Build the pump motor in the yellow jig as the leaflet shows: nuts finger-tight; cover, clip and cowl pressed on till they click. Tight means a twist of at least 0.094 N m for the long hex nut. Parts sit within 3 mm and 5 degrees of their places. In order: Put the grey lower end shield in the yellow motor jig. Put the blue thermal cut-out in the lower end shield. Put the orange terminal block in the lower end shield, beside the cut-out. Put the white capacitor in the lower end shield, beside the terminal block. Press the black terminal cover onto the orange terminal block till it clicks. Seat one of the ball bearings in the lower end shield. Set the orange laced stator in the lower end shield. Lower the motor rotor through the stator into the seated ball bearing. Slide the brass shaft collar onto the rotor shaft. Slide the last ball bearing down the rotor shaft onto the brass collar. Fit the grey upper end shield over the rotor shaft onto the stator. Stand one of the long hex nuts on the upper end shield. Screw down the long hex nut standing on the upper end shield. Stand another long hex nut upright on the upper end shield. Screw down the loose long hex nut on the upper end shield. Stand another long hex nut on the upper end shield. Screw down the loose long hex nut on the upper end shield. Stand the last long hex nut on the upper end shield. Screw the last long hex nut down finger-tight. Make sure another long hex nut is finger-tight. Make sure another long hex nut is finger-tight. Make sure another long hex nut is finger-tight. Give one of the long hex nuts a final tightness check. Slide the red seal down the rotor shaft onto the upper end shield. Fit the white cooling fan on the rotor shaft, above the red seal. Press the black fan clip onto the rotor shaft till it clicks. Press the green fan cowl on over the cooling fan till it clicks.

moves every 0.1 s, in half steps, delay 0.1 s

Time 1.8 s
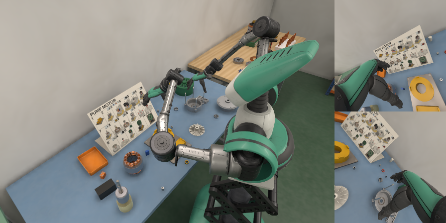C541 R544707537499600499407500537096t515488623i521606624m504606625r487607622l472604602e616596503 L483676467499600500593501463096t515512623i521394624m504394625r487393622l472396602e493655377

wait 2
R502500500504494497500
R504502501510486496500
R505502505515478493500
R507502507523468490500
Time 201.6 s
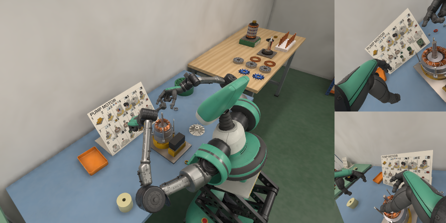C541 R493692483462553424411500545069t515498625i519598626m504567618r490541566l479539559e600703550 L462698437500600500569500428075t515498624i523408625m506409625r490459566l479461559e479695347

Rm503518500
hold
hold
Rm500501500
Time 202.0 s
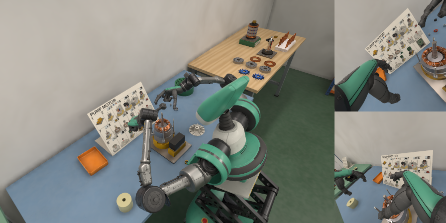C541 R493692483462553424411500545096t515489623i524605624m507606625r490541566l479539559e600703550 L462698437500600500569500428075t515498624i523408625m506409625r490459566l479461559e479695347

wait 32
B496502498
B485507494
B471514488
B460521483
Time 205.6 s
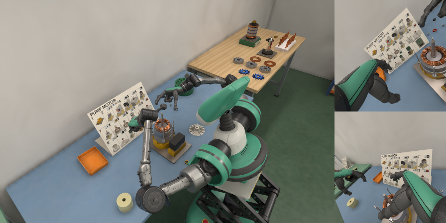C541 R494693482461552424411501546096t515488623i524605624m507607625r490541566l479539559e602703547 L464699436501600499569499427075t515498624i523408625m506409625r490459566l479461559e479695346

R508492489 B453525480
B450526480
B453524481
B461520484
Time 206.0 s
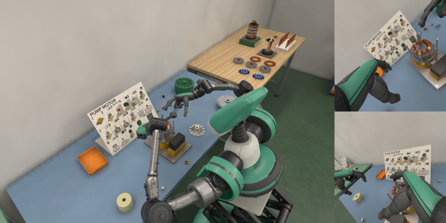C541 R508692466457553427414500550096t515488623i524605624m507607625r490541566l479539559e618703528 L475698422500600500565500424075t515498624i523408625m506409625r490459566l479461559e485695333

B473513488
hold
hold
hold
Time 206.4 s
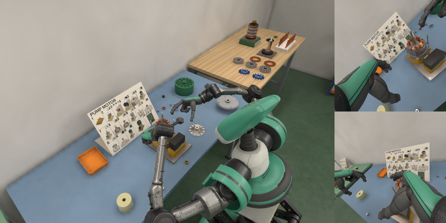C541 R515692459455553428415499553096t515488623i524605624m507607625r490541566l479539559e628703516 L480698416500600501562500422075t515498624i523408625m506409625r490459566l479461559e488695325

hold
hold
hold
hold
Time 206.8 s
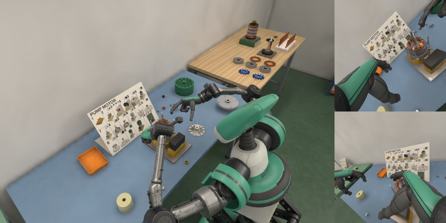C541 R515692459455553428415500553096t515488623i524605624m507607625r490541566l479539559e628703516 L480698416500600500562500422075t515498624i523408625m506409625r490459566l479461559e488695326

hold
hold
hold
hold
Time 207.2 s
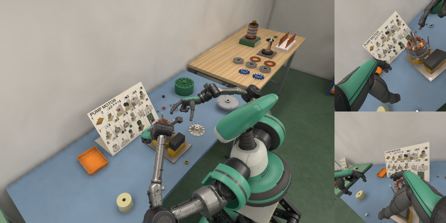C541 R514692460455553428415500553096t515488623i524605624m507607625r490541566l479539559e628703516 L480698417500600500562500422075t515498624i523408625m506409625r490459566l479461559e488695326

hold
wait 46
R501508494506496497500t500512502i500490501m500494500
R502518488511492494500t500517502i500485501m500488500
R503528479518488489500t500517501i500485501m500488500
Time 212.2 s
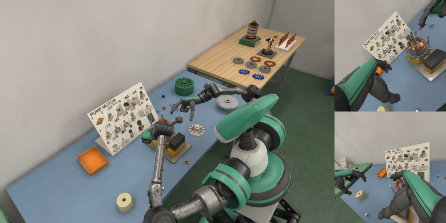C541 R515693459456554428415500552096t515490623i524603625m507605625r490541566l479539559e627703516 L480698417500600500562500422075t515498624i523408625m506409625r490459566l479461559e488695326

R504536475524484486500t500512500i500487500m500488500
R505542469528480485500t500511500i500487500m500488500
R507546466530480487500t500514500i500488500m500488500
R506546465532480487500t500512500i500489500m500488500
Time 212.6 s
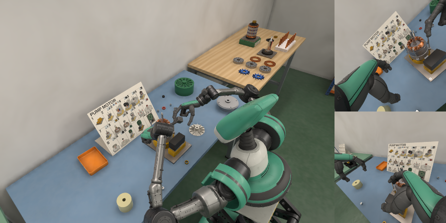C541 R516701455469568434409500543062t515509624i524584625m506589625r490541566l479539559e622702516 L480698417500600500562500422075t515498624i523408625m506409625r490459566l479461559e488695326

R506546465532480487500t500503500i500495500m500488500
R504546465533478489500t500502500i500496500m500495500
R504548465533478491500t500502500m500495500
R506546465533480493500i499497500m500499500
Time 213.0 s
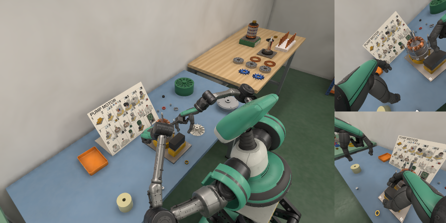C541 R517711448484584448404500529041t515518625i524574625m506575625r490541566l479539559e614700515 L480698417500600500562500422075t515498624i523408625m506409625r490459566l479461559e488695326

R508546464533480493500t501513497i499492498m500493498r500500498l500500498e462480490
R508548464534480495500t501502500i500498500m500499500r500499500l500499500
R506548465534480495500t500498500i500502500m500499500l500500501
R508548464534480497500r500500501
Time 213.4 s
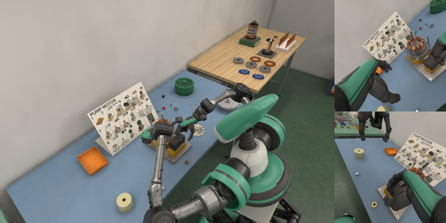C541 R519721442495594467401500514027t515527623i523568624m506571624r490541565l479539558e606697513 L480698417500600500562500422075t515498624i523408625m506409625r490459566l479461559e488695326

R508550464534478499500
R509566466532480499500
R509582470528482499500
R511592480518488501500
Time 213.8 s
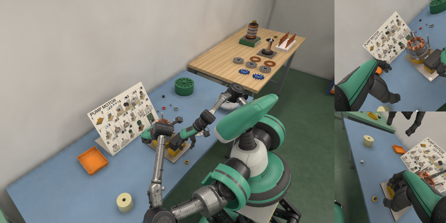C541 R521733435500600491400500500036t515521624i523572625m506572625r490540566l479539560e597695509 L480698417500600500562500422075t515498624i523408625m506409625r490459566l479461559e488695326

R509590491510494500500
R508572499
R506550501
R502524500
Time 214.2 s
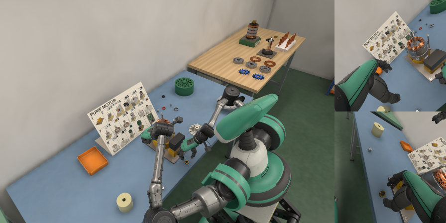C541 R522751433501600500400501494036t515521624i523572625m506572625r490540566l479539560e592701508 L480698417500600500562500422075t515498624i523408625m506409625r490459566l479461559e488695326

R500508500
hold
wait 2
R500500500
R496504499
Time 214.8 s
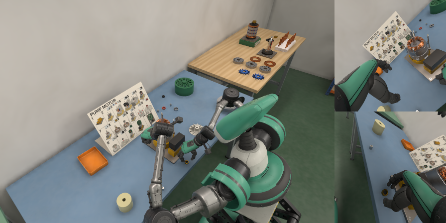C541 R523754433500600500400500494036t515521624i523572625m506572625r490540566l479539560e593703508 L480698417500600500562500422075t515498624i523408625m506409625r490459566l479461559e488695326

R494508499
R496510501
R498510500
R500510500
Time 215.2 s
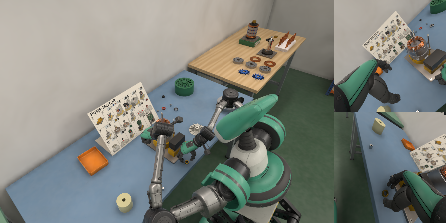C541 R522756433500600500400500494036t515521624i523572625m506572625r490540566l479539560e592703508 L480698417500600500562500422075t515498624i523408625m506409625r490459566l479461559e488695326

R500510500
R500512500
R500512500
R500512500
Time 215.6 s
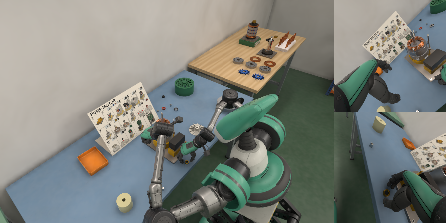C541 R522758433500600500400500494036t515521624i523572625m506572625r490540566l479539560e592705508 L480698417500600500562500422075t515498624i523408625m506409625r490459566l479461559e488695326

R500510500
R502510498
R502510498e500498500
R500500500
